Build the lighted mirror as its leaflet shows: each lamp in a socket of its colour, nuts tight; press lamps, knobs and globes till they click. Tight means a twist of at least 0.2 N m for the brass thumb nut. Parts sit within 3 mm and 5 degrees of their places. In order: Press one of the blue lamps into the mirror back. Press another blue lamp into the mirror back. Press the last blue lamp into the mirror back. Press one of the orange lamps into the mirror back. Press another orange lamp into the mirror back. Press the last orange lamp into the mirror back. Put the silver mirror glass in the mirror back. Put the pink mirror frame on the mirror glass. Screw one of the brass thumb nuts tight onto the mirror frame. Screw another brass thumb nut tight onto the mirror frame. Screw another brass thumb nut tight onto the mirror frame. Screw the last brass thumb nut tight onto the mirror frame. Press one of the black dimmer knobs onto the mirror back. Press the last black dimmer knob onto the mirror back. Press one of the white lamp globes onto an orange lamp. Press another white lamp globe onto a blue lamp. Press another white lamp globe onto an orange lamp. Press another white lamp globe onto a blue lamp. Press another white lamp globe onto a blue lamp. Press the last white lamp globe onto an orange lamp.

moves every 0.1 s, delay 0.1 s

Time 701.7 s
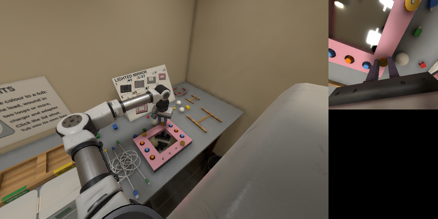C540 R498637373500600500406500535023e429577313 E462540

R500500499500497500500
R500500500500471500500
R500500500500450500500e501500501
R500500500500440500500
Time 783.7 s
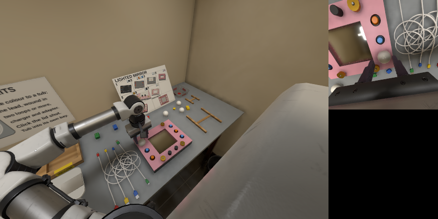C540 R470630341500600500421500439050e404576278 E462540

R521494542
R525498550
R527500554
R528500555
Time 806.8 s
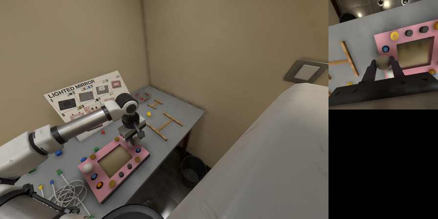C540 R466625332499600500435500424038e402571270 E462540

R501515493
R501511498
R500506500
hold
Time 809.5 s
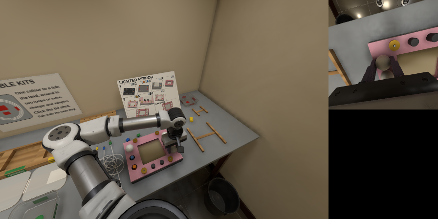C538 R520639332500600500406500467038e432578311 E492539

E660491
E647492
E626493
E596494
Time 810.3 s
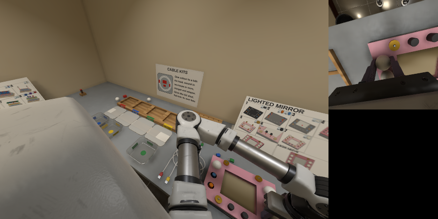C535 R592640275500600500417500556038e523579333 E545535

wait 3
R500499500500500500514
R500499500500500500512
hold
hold
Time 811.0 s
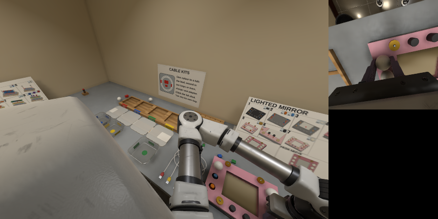C535 R592640274500600500418500557038e524579333 E546535

hold
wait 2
R500497500
R500492500
R500484500
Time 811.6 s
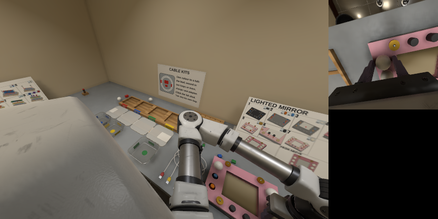C535 R592639274500600500418500557050e524578333 E546535

R500478500
R500478500
R500484500
R500491500
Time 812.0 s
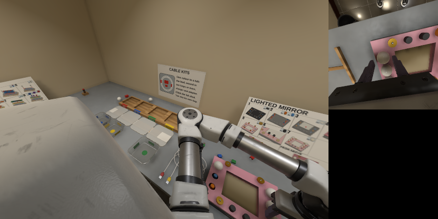C535 R592631274500600500418500557050e523575333 E546535

hold
hold
hold
hold
hold
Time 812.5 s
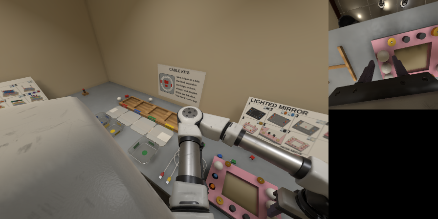C535 R592629274500600500418500557050e523573333 E546535

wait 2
B500501501
B500504502
B500510504
R499500501 B500517507
B499523511
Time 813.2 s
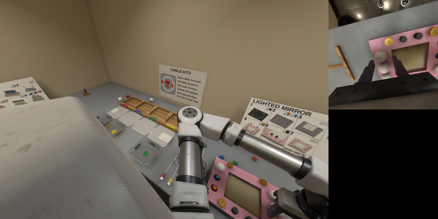C535 R592629275500600500418499557050e524573332 E546535

B499528514
B499533516
B499537517
B498540519
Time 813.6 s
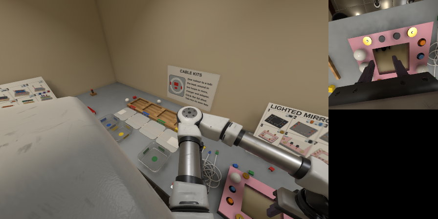C535 R592629275500600500418500557050e525573331 E546535

B498542520
B498543521
B498544520
B498543520
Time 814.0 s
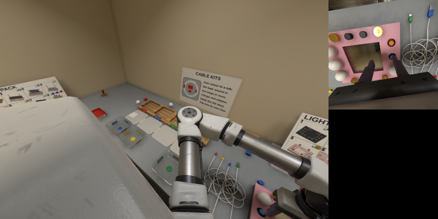C535 R592629275500600500418500557050e526573331 E546535

B499541519
B499538519
B499535517
B499530514
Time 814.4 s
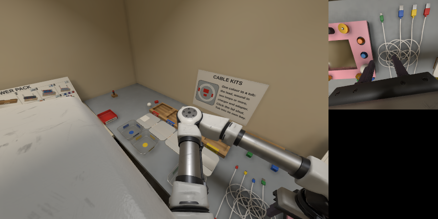C535 R592629275500600500418500557050e525573331 E546535

B499525512
B499519509
B499513507
B500507503
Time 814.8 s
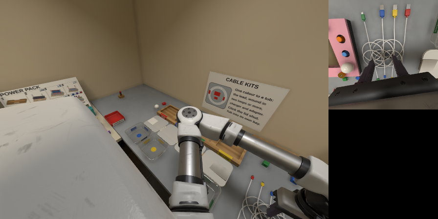C535 R592629275500600500418500557050e524573332 E546535

B500504502
B501506502
B502512506
B503519509
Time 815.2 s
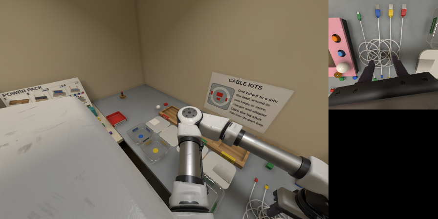C535 R592629275500600500418500557050e523573332 E546535

B504525512
B505530514
B506534516
B506538517
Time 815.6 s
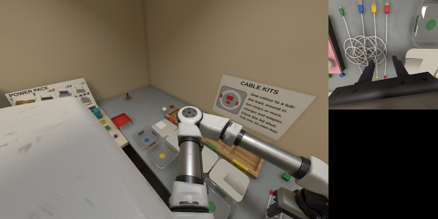C535 R592629275500600500418500557050e525573331 E546535

B506541519
B507543520
B507543521
B507543520
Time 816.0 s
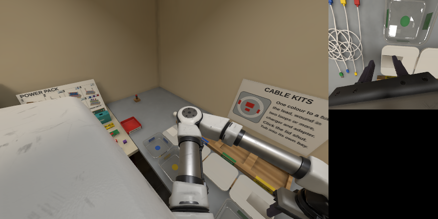C535 R592629275500600500418500557050e525573330 E546535

B507543520
B506541519
B506539518
B505535517
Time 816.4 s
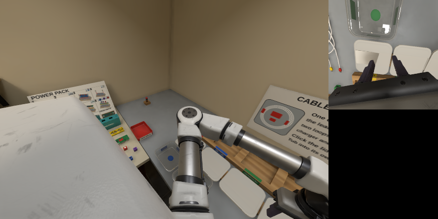C535 R592629274500600500418500557050e525573330 E546535

B505531515
B504526512
B504520509
B503514507
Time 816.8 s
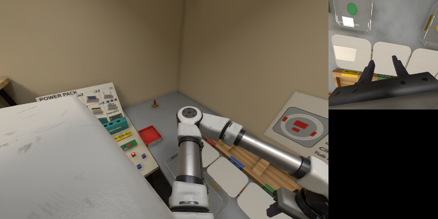C535 R592629275500600500418500557050e524573331 E546535

B501508504
hold
hold
hold
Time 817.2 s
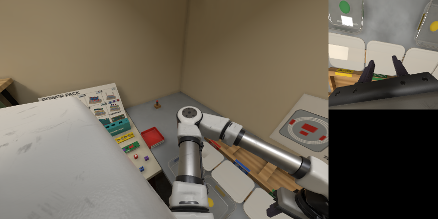C535 R592629275500600500418500557050e523573333 E546535

hold
hold
hold
E499500
E486501
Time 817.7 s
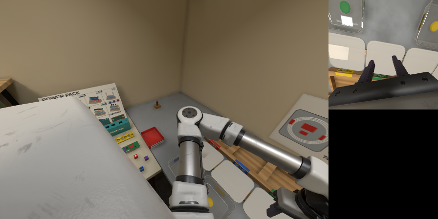C535 R592629275500600500418500557050e523573333 E546535

E461503
E427505
E394508
E368509
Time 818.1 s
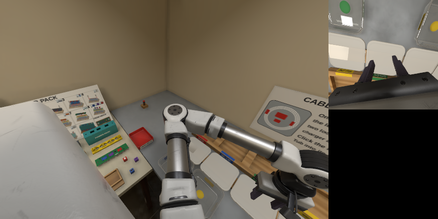C536 R583629290500600500409500541050e505573335 E536536

E353510
E350510
E360510
E382509
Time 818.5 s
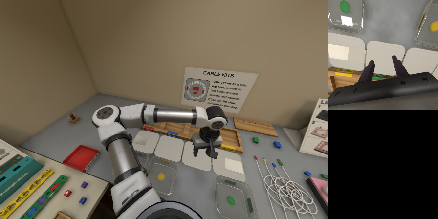C538 R535628327500600500401500483050e446572321 E501539

E414506
E450503
hold
hold
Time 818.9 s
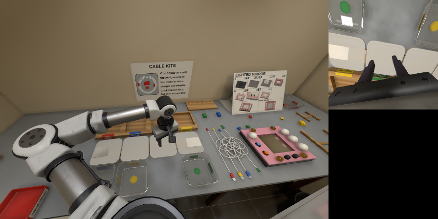C540 R500628334500600500414500449050e418572296 E481540

hold
hold
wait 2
R495500505500500500504
R489501513
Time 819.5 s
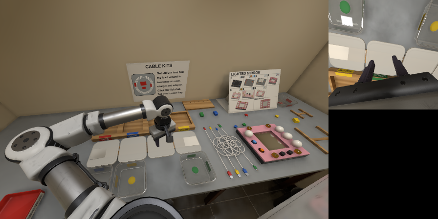C540 R498628334500600500415500448050e417572295 E480540

R478502525
R469503534
R462503542
R458504547
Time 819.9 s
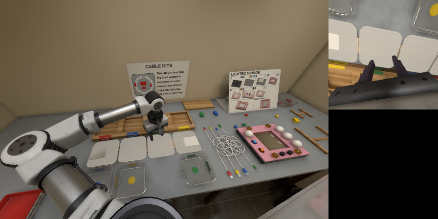C540 R488628346500600500415500448050e415573293 E480540

R457504549
R457504549
R457504549
R457504549
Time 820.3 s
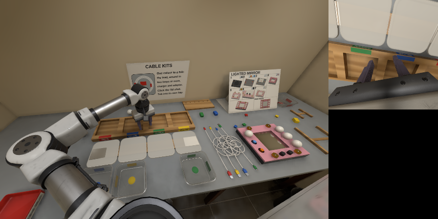C540 R470630366500600499415500448054e415575293 E480540

R457503549
R457503549
R457503550
R458504550
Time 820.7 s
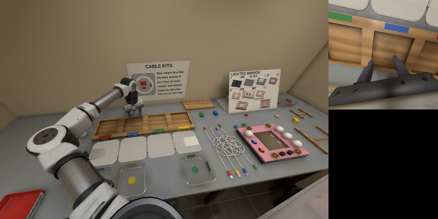C540 R453632386501600499415500448054e420577300 E480540

R459504548
R461503546
R468503538501501501500
R477503528
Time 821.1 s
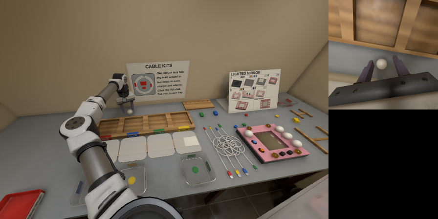C540 R436633405501600499415500448054e431578313 E480540

R488506516
R496507507
R500505502
hold
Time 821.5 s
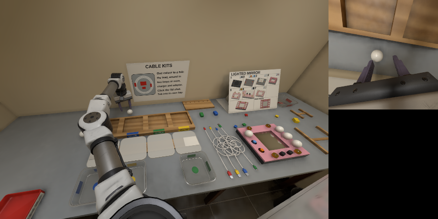C540 R431636411500600500414500449054e439580321 E480540

hold
R500500500
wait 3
R501500500
hold
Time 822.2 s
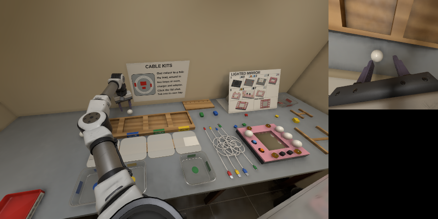C540 R431636411500600500414500449054e439580321 E480540

hold
hold
R507500502
R513502504
R514511504
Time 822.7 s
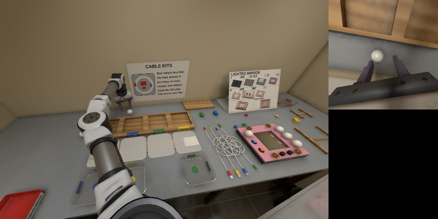C540 R432636411500600500414500449054e439580321 E480540

R508520502
R503523501
R501520500500499500477
R500513500
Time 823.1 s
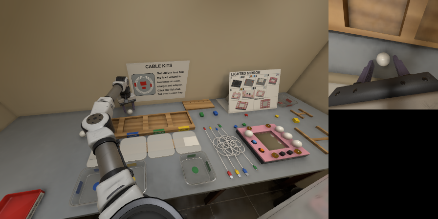C540 R436642412500600500414500449054e440583322 E480540

R500506500500500500500
hold
R500500500
hold
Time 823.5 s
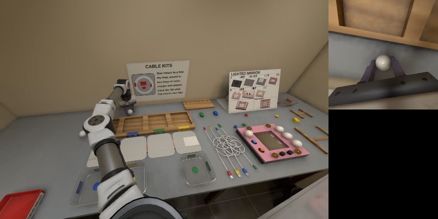C540 R436646412500600500414500448039e440585322 E480540

hold
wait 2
R500493500
R500484500
R500469500
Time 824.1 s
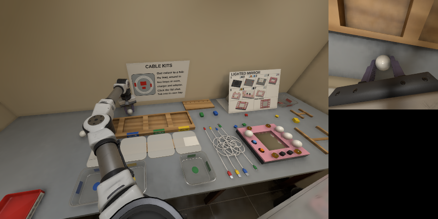C540 R436644412500600500414500448039e440584322 E480540

R501459500
R504459498
R511467496
R525480491500502500500
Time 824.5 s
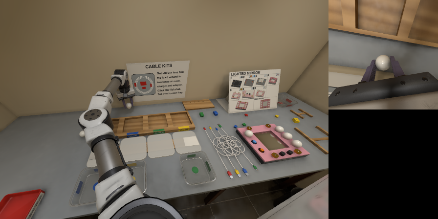C540 R437629412500600500414500448039e441577322 E480540

R541490486500503500500
R553497481500503499500
R559499479500503499500
R561501479499504499500e496502496
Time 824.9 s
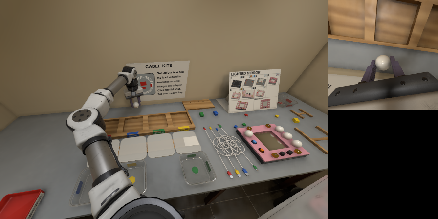C540 R455625405500600501413500451039e436574317 E480540

R562500479499504499500e501504501
R562501479499504499500e504502503
R562500478500504500500e508500507
R562500478500504500500e512499510
